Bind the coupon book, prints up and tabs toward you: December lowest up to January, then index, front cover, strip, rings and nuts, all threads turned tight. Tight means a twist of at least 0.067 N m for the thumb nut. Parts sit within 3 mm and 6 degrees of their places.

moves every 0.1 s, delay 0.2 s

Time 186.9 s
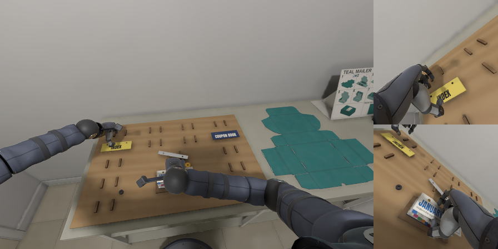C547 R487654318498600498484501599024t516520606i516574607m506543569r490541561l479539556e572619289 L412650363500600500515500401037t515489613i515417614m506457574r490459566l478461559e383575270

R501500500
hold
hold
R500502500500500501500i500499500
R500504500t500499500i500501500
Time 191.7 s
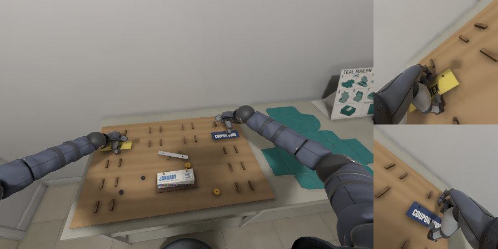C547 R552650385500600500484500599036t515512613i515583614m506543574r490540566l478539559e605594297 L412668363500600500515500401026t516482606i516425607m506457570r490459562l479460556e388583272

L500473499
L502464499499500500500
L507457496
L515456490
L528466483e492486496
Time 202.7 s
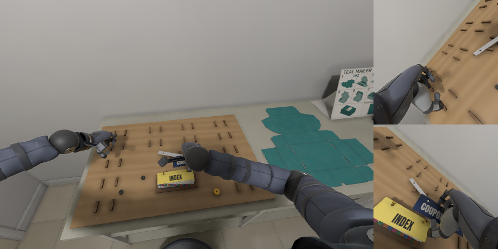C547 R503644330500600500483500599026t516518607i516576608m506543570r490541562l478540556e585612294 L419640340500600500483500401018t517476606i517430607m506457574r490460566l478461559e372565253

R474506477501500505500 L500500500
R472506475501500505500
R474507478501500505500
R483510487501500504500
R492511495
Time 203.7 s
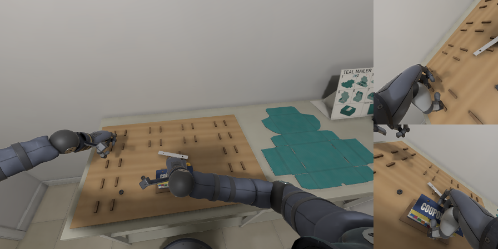C547 R487651318490599502484496599026t517518607i516576608m506543570r490541562l478540556e576619288 L419640340500600500483500401018t517476606i517430607m506457574r490460566l478461559e372565253

R500504500
R500504500
R500504500
hold
hold
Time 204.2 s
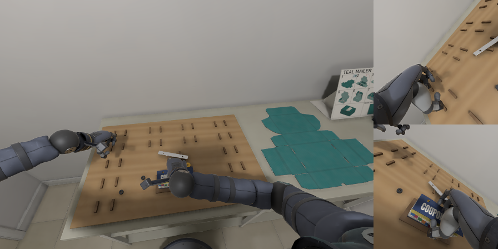C547 R487652318489599502484496599026t517518607i516576608m506543570r490541562l478540556e576619287 L419640340500600500483500401018t517476606i517430607m506457574r490460566l478461559e372565253

hold
R500501500t499501500i500499500
R500502500500500501500t499500500i500499500
Rt500498500i500501500
Rt500497501i499503501
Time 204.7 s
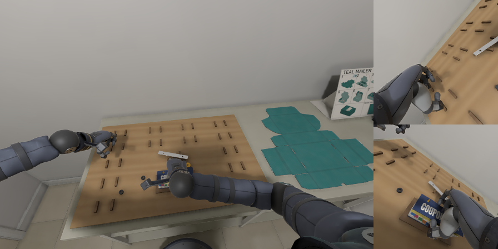C547 R487654318489599502484496599027t516518607i516577608m506543570r490541562l478540556e576619287 L419640340500600500483500401018t517476606i517430607m506457574r490460566l478461559e372565253

Rt499496503i499504504
Rt499495505i499505506m500500502r500500501l500500501
Rm500500503r500500502l500500502
Rt500497503m500500504r500499503l500499503
Rr500500502
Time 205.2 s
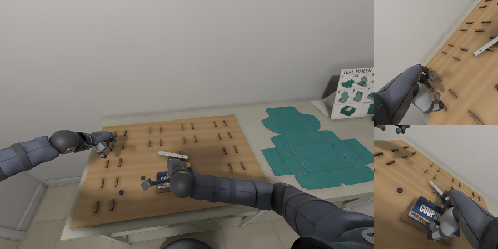C547 R487654318489599502484496599035t515512611i515582613m506543571r490541563l478540557e577619287 L419640340500600500483500401018t517476606i517430607m506457574r490460566l478461559e372565253

Rr500500501
Rr500500501
Rl501500500
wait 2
R501492500 L508500501
R502483500 L517501502
R506473502500498500500 L527502503
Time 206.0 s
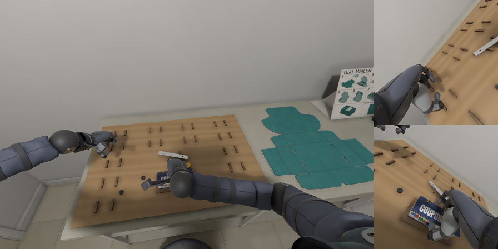C547 R487653318489599502484496599037t515511613i515583614m506543574r490540566l479539559e577619287 L419640340500600500483500401018t517476606i517430607m506457574r490460566l478461559e372565254

R514469505500495500500 L534503505
R531477511500489499500e537479512 L543504506
R545489516500484498500 L550504507e520512531
R553497519500481498500 L554504507e525513534
R553499519499481498500 L554504507e528514533
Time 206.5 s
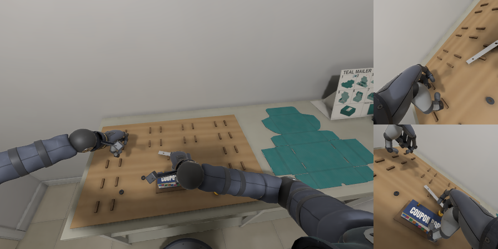C547 R496641321490599501472496596037t515511613i515583614m506543574r490540566l479539559e591611292 L437641343500600500483500401018t517476606i517430607m506457574r490460566l478461559e379571266

R552499519500481498500 L553505506e531515532
R551499518500481498500 L552504506e533513531
R552499518500481498500 L551504507
R552499518500481498500 L551504507
R552500519501481498500 L545503506
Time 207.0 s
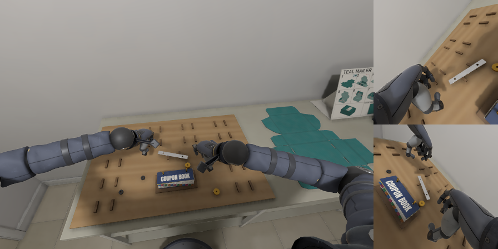C547 R523640331494600498441498581037t515511613i515583614m506543574r490540566l479539559e620588286 L465644348500600500483500401018t517476606i517430607m506457574r490460566l478461559e395578283

R552499518501481498500 L538503505
R551499518501481498500 L527502504
R549499517501482498500 L518502502e516501509
R544499515501483499500 L509501501
R538499513501485499500 L503500500
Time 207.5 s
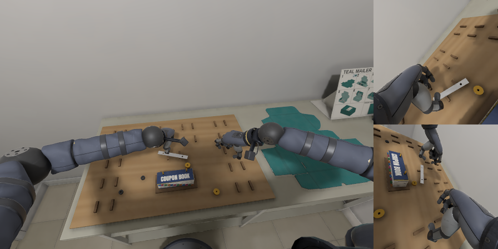C547 R551640342498600499417499556037t515511613i515583614m506543574r490540566l479539559e631572279 L484645351500600500483500401018t517476606i517430607m506457574r490460566l478461559e409583291

R528499510501489499500
R518499506500492500500
R509500502
hold
hold
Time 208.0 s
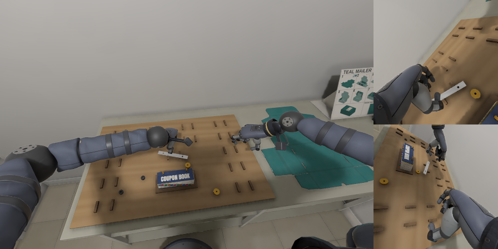C547 R567640348499600500408499538037t515511613i515583614m506543574r490540566l479539559e632570278 L486646351500600500483500401018t517476606i517430607m506457574r490460566l478461559e410582292

hold
L500507500
L500516500
L500527500
L500534500
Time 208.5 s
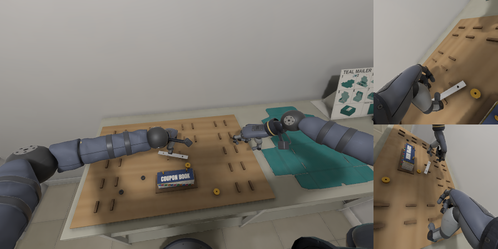C547 R567640348499600500407500538037t515511613i515583614m506543574r490540566l479539559e632570278 L486648351500600500483500401018t517476606i517430607m506457574r490460566l478461559e410583292

L500537500
L500535499e508515496
R500500500 L500527499
L500518500
L500509500
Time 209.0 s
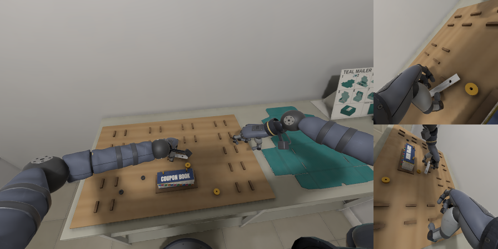C547 R567639348500600500407500538037t515511613i515583614m506543574r490540566l479539559e632570278 L486666351500600500483500401018t517476606i517430607m506457574r490460566l478461559e414592289

hold
hold
Lt500496500i500504500
L500500500t501495500
L500501500i501505500
Li501505500
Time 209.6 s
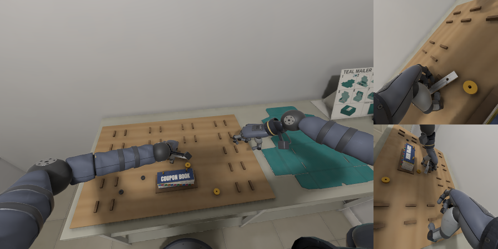C547 R567639348500600500407500538037t515511613i515583614m506543574r490540566l479539559e632570278 L486668351500600500483500401014t517473606i517433607m506457574r490460566l478461559e415593289

Li500505500
Lt500499500i500505500
Lt500497500i500505500
Lt500499500i500501500
Lt500498499i500502499m500500499r500500499l500500499
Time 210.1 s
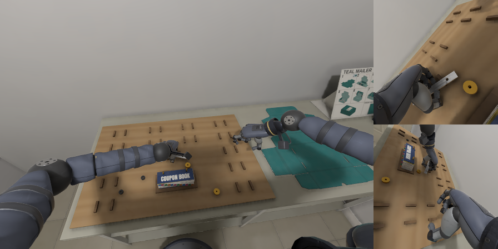C547 R567639348500600500407500538037t515511613i515583614m506543574r490540566l479539559e632570278 L486668351500600500483500401008t518471606i518439608m506457574r490460566l478461559e415593289

Lt500497498i500503498m500500497r500500497l501500497
Li501503498
Lt500497499i501505498m500500497r500500497
L500501500m500500497r500500497l500500498
Lm500500497l500500498
Lm500500497r500500497l500499498
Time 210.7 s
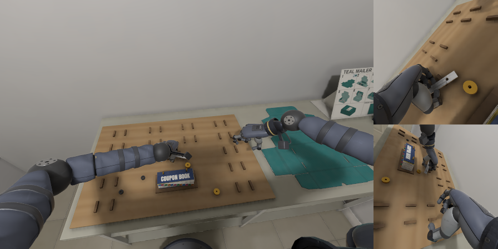C547 R567639348499600500407500538037t515511613i515583614m506543574r490540566l479539559e632570278 L486669351500600500483500401006t518469606i518439608m506456570r490460562l479461556e415593289

hold
Lm500500497r500499498l500499498
R500500500500499500500
R500500500500497500500 L499498499
R500500500500494500500 L499496499m500499499r499499498l500499499
R500500500500491500500 L500495500
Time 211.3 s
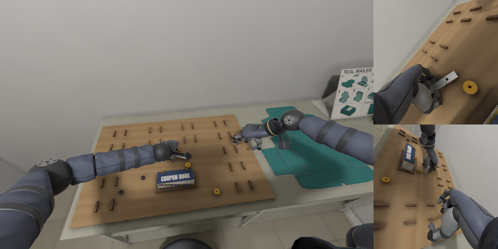C547 R567639348500600500407500537037t515511613i515583614m506543574r490540566l479539559e632570278 L486668351500600500483500401006t518469606i518439608m506456565r490459559l479460553e415594289

R500500500500487500500 L501494501
R500499500500484500500 L500493501
R500499500500482500500 L500491500
R500500500500482500500 L500487500
R499500500500481500500 L500481500
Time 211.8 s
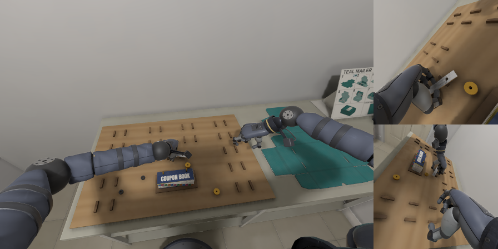C547 R567639348500600500401500512037t515511613i515583614m506543574r490540566l479539559e629573282 L486665351500600500483500401007t518469607i518439608m506456565r490458557l478459552e414592289

R500500500500481500500 L499472500e493484505
R500500500500482500500 L500463499e491480506
R500500500500484499500 L501457495500498500500e492480506
R500500500500486499500 L502458489499494500500e495485505
R500500500500489500500 L504475480500488500500e501497502
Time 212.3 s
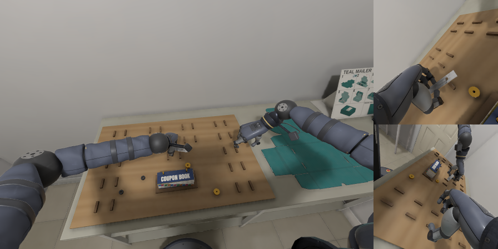C547 R567640348500600500402500479037t515511613i515583614m506543574r490540566l479539559e624576288 L486649350500600500484500401007t518469607i518439608m506456565r490458557l478459552e410585291

R500500500500493500500 L506494472500484500500e507508500
L506505472500484501500
R500500499500499500500 L505506476499486501500
R500500499 L504505482499490500500
L502503488500493500500
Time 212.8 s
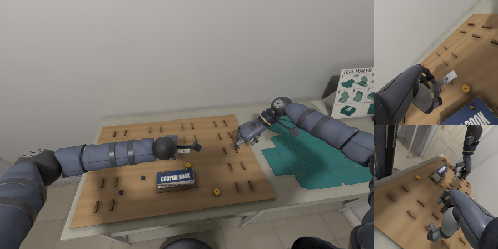C547 R567640348500600500405500468037t515511613i515583614m506543574r490540566l479539559e622577290 L489644338500600500509500400007t518469607i518439608m506456565r490458557l478459552e413588291

L501501494
hold
hold
L501501495499500501500
L502502489499500503500
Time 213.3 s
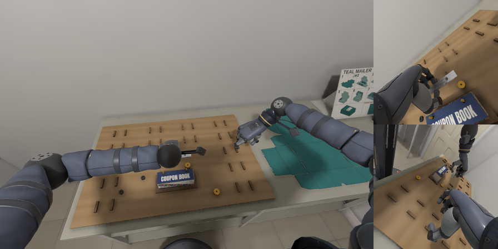C547 R567640348500600500405500468037t515511613i515583614m506543574r490540566l479539559e622577290 L490645335500600500515500401007t518469607i518439608m506456565r490458557l478459552e415590291

L504504482498499504500
L505504477498499505500
L505505477498500505500e511504502
L504507480498500505500e510503502
L501508488
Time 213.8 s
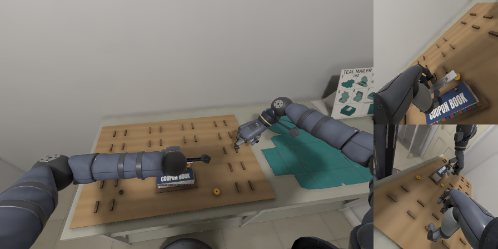C547 R567640348500600500405500468037t515511613i515583614m506543574r490540566l479539559e622577290 L492647326493600497516498401007t518469607i518439608m506456565r490458557l478459552e419592291

L500508494499500502500
L498506499
L499504501
L499503501
L500503500
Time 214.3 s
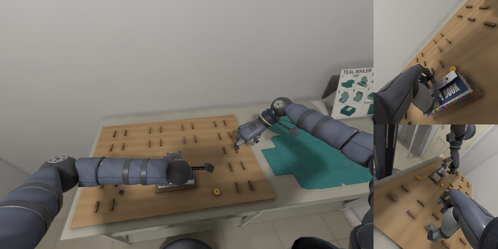C547 R567640348500600500405500468037t515511613i515583614m506543574r490540566l479539559e622577290 L492650322490599496517497401007t518469607i518439608m506456565r490458557l478459552e421594291

L500503500
L500504500
L500505500
L500505499
hold
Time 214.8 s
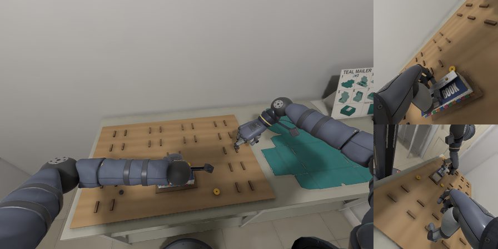C547 R567640348500600500405500468037t515511613i515583614m506543574r490540566l479539559e622577290 L492653322490599495517497401007t518469607i518439608m506456565r490458557l478459552e421595290

hold
hold
L500501500t500499499i500503499
L500503500t500500499i500501500
Lt500502500i500499500
Lt500503501i500497500
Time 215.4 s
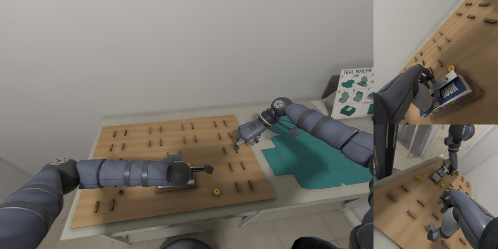C547 R567640348500600500405500468037t515511613i515583614m506543574r490540566l479539559e622577290 L492654322490599495517497401007t518469607i518439608m506456565r490458557l478459552e421595290

Lt500505501i500496499
Lt499506501i499493499m500501502r500500502l500500502
Lt499504500m500501505r501502503l500501504
Lt499502499m500501507r500501506
Lt500500499m500500506l501502504
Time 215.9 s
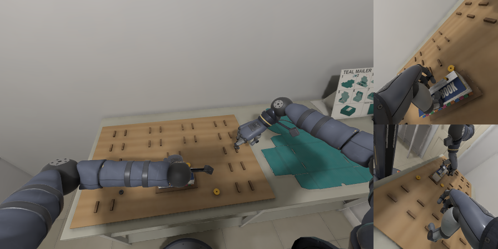C547 R567640348500600500405500468037t515511613i515583614m506543574r490540566l479539559e622577290 L492654322490599495517497401016t517475607i517432608m506456566r490459558l478459553e421595290

Lm500500504r500500504
Lm500500503l501501503
Lr500500502
hold
Lr500500501
hold
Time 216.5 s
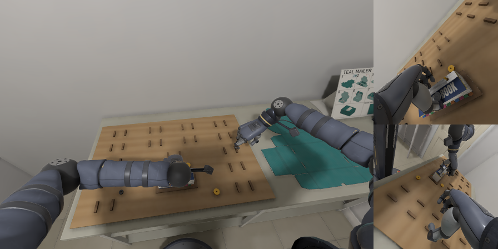C547 R567640348500600500405500468037t515511613i515583614m506543574r490540566l479539559e622577290 L492654322490599495517497401017t517476606i517430608m506457574r490460566l479461559e421595290

L499499500
L499492500
L499483500
L494474498e492488505
L486471496500500499500e483485502
L470482492501500498500e467488491
L454498488501500498500e452492478
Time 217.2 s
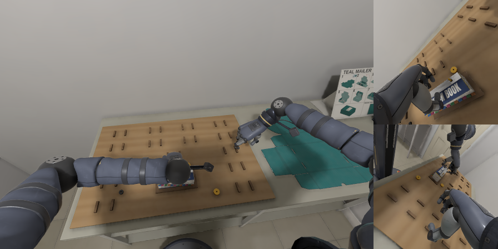C547 R567640348500600500405500468037t515511613i515583614m506543574r490540566l479539559e622577290 L490646322490599496516497401017t517476606i517430608m506457574r490460566l479461559e417591291

L445507486501500497500e446491469
L445509485
L446510485501500498500
L447511486501500497500
R501500500 L447511486501501497500e456479452
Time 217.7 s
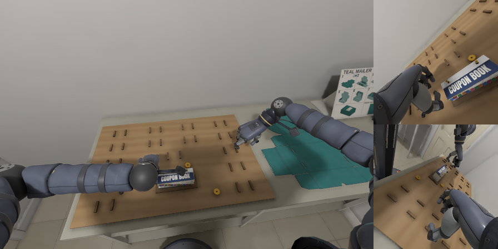C547 R567640348500600500405500468037t515511613i515583614m506543574r490540566l479539559e623577290 L469645316494600497516499401017t517476606i517430608m506457574r490460566l479461559e396587279

L448510486501501497500
L453509487
L460508489500500498500
L471505493
L480503496501500499500
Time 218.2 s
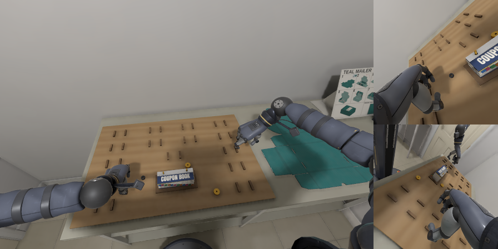C547 R567640348500600500405500468037t515511613i515583614m506543574r490540566l479539559e623577290 L441651308498600499515500401017t517476606i517430608m506457574r490460566l479461559e375577253

L490502498
hold
L500500500
hold
L500501500
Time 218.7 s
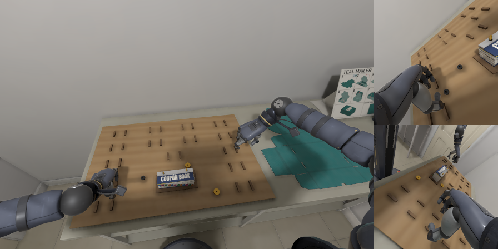C547 R567640348500600500405500468037t515511613i515583614m506543574r490540566l479539559e622577290 L432652305500600500515500401017t517476606i517430608m506457574r490460566l479461559e371573243

L500506500
L500512500
L500520500
L500526499e506510508
L500528499
L500526500
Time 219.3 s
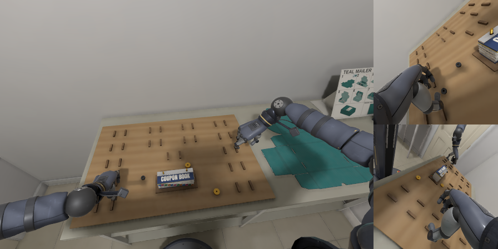C547 R567640348500600500405500468037t515511613i515583614m506543574r490540566l479539559e622577290 L432661305500600500515500401017t517476606i517430608m506457574r490460566l479461559e372576245

L500521500
L500514500
L500507500
hold
hold
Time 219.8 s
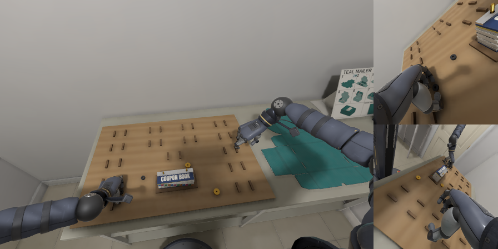C547 R567640348500600500405500468037t515511613i515583614m506543574r490540566l479539559e622577290 L432670305500600500515500401017t517476606i517430607m506457574r490460566l479461559e374580247

Lt500496500i500504501
Lt501495500
Li501505500
Li501505500
Li501505500
Lt500499500i500505500
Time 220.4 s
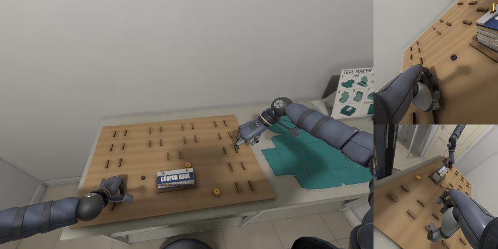C547 R567640348500600500405500468037t515511613i515583614m506543574r490540566l479539559e622577290 L432670306500600500515500401012t518472606i517434608m506457574r490460566l479461559e374581247

Lt500498500i500505500
Lt499497500i500505500
Lt500498500i500501500
Lt500499499i500502499m500500499r500500499l500500499
Lt501498498m500500497r500500497l500500497
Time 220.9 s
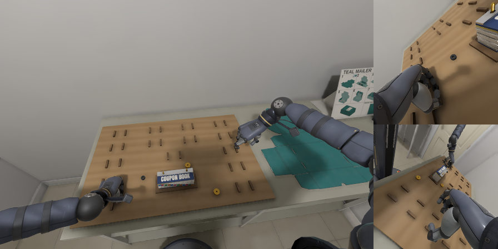C547 R567640348500600500405500468037t515511613i515583614m506543574r490540566l479539559e622577290 L432670305500600500515500401007t518470607i518439608m506457574r490460566l479461559e374581247

Lt501497498i501504498
L500501500t500497499m500500497r500500497
Lm500500497r500500497l501499498
Lm500500497l501499498
Li500504499m500500497r500499498
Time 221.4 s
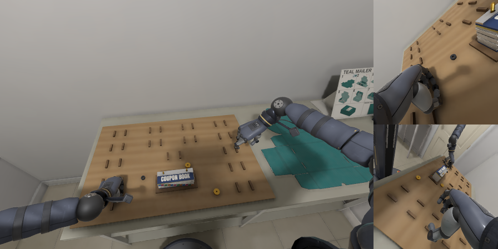C547 R567640348500600500405500468037t515511613i515583614m506543574r490540566l479539559e622577290 L432670305500600500515500401006t518469606i518439607m506457571r490460562l478461557e374581247

Ll500499498
hold
L500499500m500499499r500499499
L500496500
L500489500
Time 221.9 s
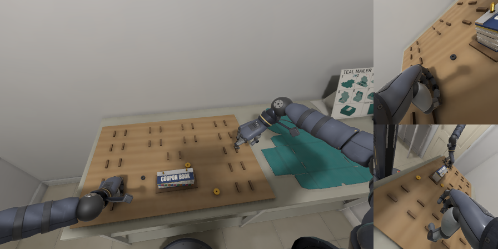C547 R567640348500600500405500468037t515511613i515583614m506543574r490540566l479539559e622577290 L432670305500600500515500401006t518468607i518439608m506457567r490459560l479459554e374581247

L500482500
L500474500
L500466500
L504457502e494480499
L510454504
